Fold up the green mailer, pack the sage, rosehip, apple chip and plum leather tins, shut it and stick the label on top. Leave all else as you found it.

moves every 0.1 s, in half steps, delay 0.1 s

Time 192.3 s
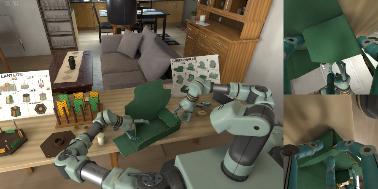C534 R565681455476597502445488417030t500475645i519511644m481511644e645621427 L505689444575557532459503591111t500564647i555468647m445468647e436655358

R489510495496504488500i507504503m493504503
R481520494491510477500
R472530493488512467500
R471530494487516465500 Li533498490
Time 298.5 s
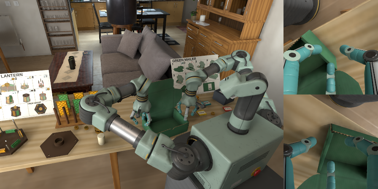C534 R575675457499600500402499480064t500460646i535520646m465520646e637597477 L506670435500600501404500472042t500530646i525486646m475485646e459608384

R640494529500514497500i502501500 L480496455498488501500t500504500i504498500m496498500
R638494530502516499500t500497500i503502500m498502500 L480496453500488500500t500504500i504498500m496498500
R638494530500518500500 L480496453500488500500t500504500i503498500m497498500
R637494528500518500500t500497500i502501500m498501500 L480496453500488500500t500504500i503498500m497498500
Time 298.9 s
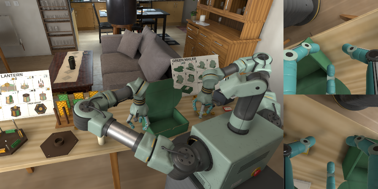C534 R599674462499600500401500488069t500457646i537521646m463521646e664599473 L502670428500600500406500465053t500535646i530483647m470483646e456609376

R639492527499520498500 L479496454500488500500t500504500i503498500m497498500
R638492530500520497500t500498500i502501500m497501500 L479496454500488500500t500504500i504498500m496498500
R637494528500522497500 L479496454500488500500t500504500i504498500m496498500e487502452
R630494529500520497500t500499500i502501500e609578422 L481496457500490500500e490500455
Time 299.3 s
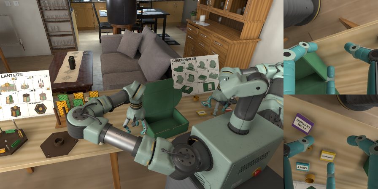C534 R623673467499600500400499499074t500455646i539522646m461522646e690606461 L498669420500600500409500458062t500540646i534481647m466481647e453610368

R608496522500518497500 L486498468500492500500t500501500
R579496516500512497500 L493498483
R544496510500508497500
hold
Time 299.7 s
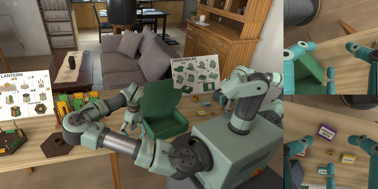C534 R641673471499600500400499509076t500454646i540523646m460523646e707619449 L496669415500600501411500455066t500541646i536480647m464480646e451610361

hold
hold
R500496497
hold
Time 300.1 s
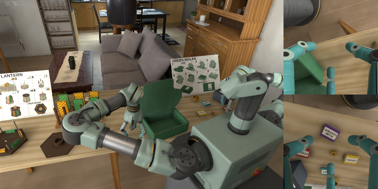C534 R642673471500600500401500510076t500454646i540523646m460523646e708620447 L496669415500600500411500454066t500541646i536480647m464480646e451610361

hold
hold
R499496498 L499498498
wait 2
R500538500
R501580502t500501500i499499500m501499500
R501616502i499500500m501500500
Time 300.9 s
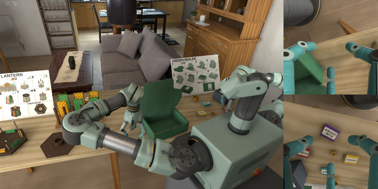C534 R642674471500600500401500510076t500454646i540523646m460523646e708620447 L496669415500600500411500455066t500541646i536480647m464480646e451610361

R501618502
R500598500e495532511
R500572497
R500540497
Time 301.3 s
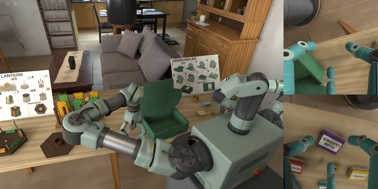C534 R642693472501600499401501510075t500455646i539523646m461523646e707626449 L496669415500600500411500454066t500541646i536480647m464480646e451610361

hold
hold
hold
Rt500504500i497498500m503498500
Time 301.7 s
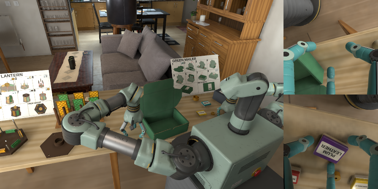C534 R642699472500600500401500510075t500455646i539523646m461523646e707628449 L496669415500600500411500454066t500541646i536480647m464480646e451610361

Rt500512500i490494500m510494500
Rt500512500i490494500m510494500
Rt500512500i490494500m510494500
Rt500502500i498498500m502499500
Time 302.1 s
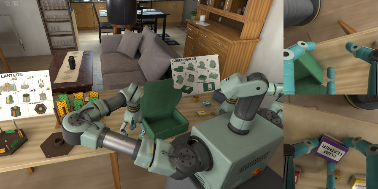C534 R642699472500600500401500510054t500466646i531518646m469518646e707628449 L496669415500600500411500454066t500541646i536480647m464480646e451610361

Rt500504498i494496498m506497498
Rt500507497i490494496m510494496
Ri489495497m511494497
hold
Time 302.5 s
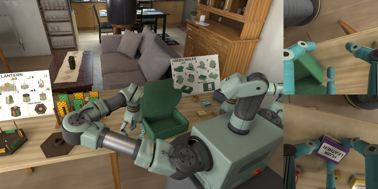C534 R642699472500600500401500510048t500470645i529516646m471516646e707628449 L496669415500600500411500454066t500541646i536480647m464480646e451610361

Rt500504499m510497497
Ri489497497
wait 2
R499480498m511498497
R499458498
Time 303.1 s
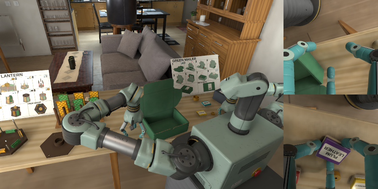C534 R642699472500600500401500510047t500471645i529515646m471515646e707628449 L496669415500600500411500454066t500541646i536480647m464480646e451610361

R499422498
R495394496
R474384492500494500500
R446396487500488500500
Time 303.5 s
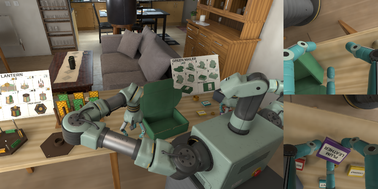C534 R642686472500600500401500510046t500471645i529515646m472515646e708626448 L496669415500600500411500454066t500541646i536480647m464480646e451610361

R411430481500480500500i488498496e428430565
R386462477500476500500m511498497
R374484473500472500500
R370494471500472500500t500503500i488497497
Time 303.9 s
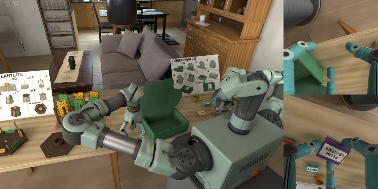C534 R627674469500600500400500499046t500471645i529516646m471515646e698616457 L496669415500600500411500454066t500541646i536480647m464480646e451610361

R370496471500472500500m512498497
R370496471498472501500
R368496473500474503500t500502499e358472557
R368496473500474503500i487497496e355476546
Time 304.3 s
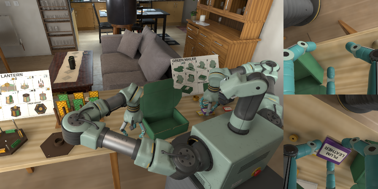C534 R601674464501600500402501480047t500472646i529516646m472516646e670607473 L496669415500600500411500454066t500541646i536480647m464480646e451610361

R370496471501476502500e354482538
R370496471498478501500e357486528
R370496471500482503500
R371496473500484503500
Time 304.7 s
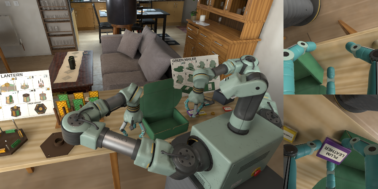C534 R581674461501600500405501468047t500471645i529516646m472516646e651604478 L496669415500600500411500454066t500541646i536480647m464480646e451610361

R374496473501486502500
R381496473500488500500i487498497
R403496479501490502500
R431496484t500501500
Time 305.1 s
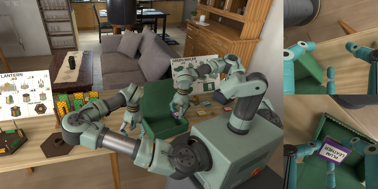C534 R560673456501600500408501461047t500471645i529516646m472516646e627603479 L496669415500600500411500454066t500541646i536480647m464480646e451610361

R464496492500496503500
Rm513498497
hold
hold
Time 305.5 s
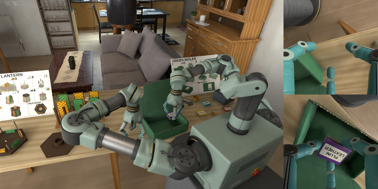C534 R553673455500600500409500459047t500471646i529516646m472516646e618603478 L496669415500600500411500454066t500541646i536480647m464480646e451610361

L502498499
R502498499
hold
Ri487498496
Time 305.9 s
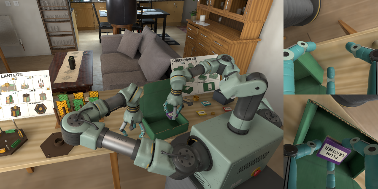C534 R553673455500600500409500459047t500471646i529516646m472516646e618603478 L496669415500600500411500455066t500541646i536480647m464480646e451610361

R504500499m513499496
hold
hold
R503498500i488498497m512499497
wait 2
R496536508i487498496m513498496
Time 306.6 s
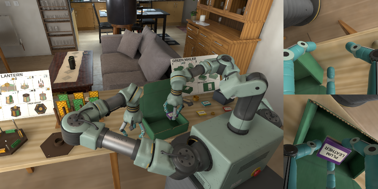C534 R553673455500600500409500459047t500471646i529517646m472517646e619604478 L496669415500600500411500454066t500541646i536480647m464480646e451610361

R491576514
R491610514
R495614511m512498497
R501596502
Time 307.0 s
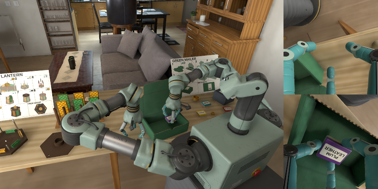C534 R551686458500600500409500459047t500471646i529517646m472516646e616614480 L496669415500600500411500454066t500541646i536480647m464480646e451610361

R503570498
R503538498
Rt500501500i491498498m509498498
Rt500501500i497500499m503500499
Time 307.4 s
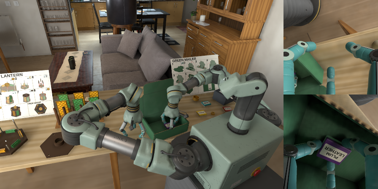C534 R551698458500600500409500459047t500471646i529517646m472516646e615620481 L496669415500600500411500454066t500541646i536480647m464480646e451610361

Rt500499500i501500500m499501500
Rt500498500i502501500m498501500
Rt500496500i502502500m497502500
Rt500495500i503503500m497502500
Rt500491500i506504500m495503500
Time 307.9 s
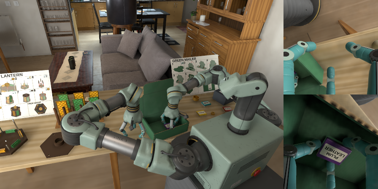C534 R551698458500600500409500459052t500469646i531517646m469517646e615620481 L496669415500600500411500454066t500541646i536480647m464480646e451610361

Ri504502500
Rt500494501
hold
hold
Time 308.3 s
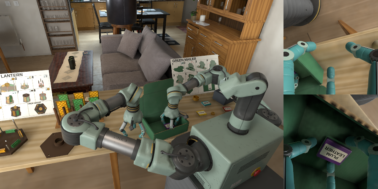C534 R551698458500600500409500459065t500460646i535520646m465520646e615620481 L496669415500600500411500454066t500541646i536480647m464480646e451610361

hold
R502472499
R502446499
R502424499
R506416498
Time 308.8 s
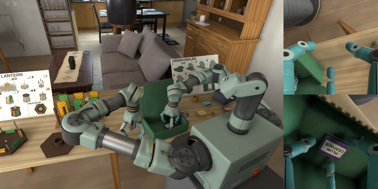C534 R551692458500600500409500459066t500459647i535520646m465520646e616616480 L496669415500600500411500455066t500541646i536480647m464480646e451610361

R517406503e523436491
R534400512500502500500t500499500i501501501m499501501e540430490
R569422526500504500500
R601456540500508500500
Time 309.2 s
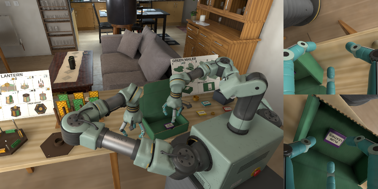C534 R554678459500600500409500459067t500458647i536521647m464521647e619608479 L495669415500600500411500454066t500541646i536480647m464480646e451610361

R624484548500508500500
R632494552500510500500t500499500i501500500m499500500
R631496550499512498500
R631496550499514498500t500499500
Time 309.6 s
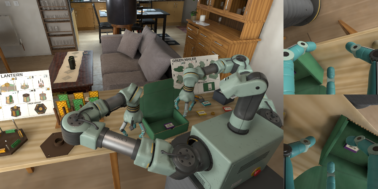C534 R574674467499600500407499464069t500458647i537521647m463521647e640604480 L496669415500600500411500455066t500541646i536480647m464480646e451610361

R628496550500514497500t500499500
R629496551502514499500t500499500i501501500m499501500
R631496550502514499500t500499500
R631496550500516500500t500499500m499501500e621514451
